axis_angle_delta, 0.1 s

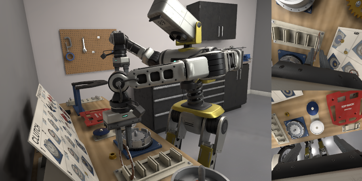R 342 -200 274, 0 0 -100, -25 -97 -1, 110. L 582 110 125, 0 0 -100, 97 -25 0, 18. Base. Camera 881 531 416, -64 -74 -22, -75 66 -7

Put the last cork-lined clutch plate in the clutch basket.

left position: 0.0 0.0 0.0; gripper: 0.0
base: 0.0 0.0 0.0
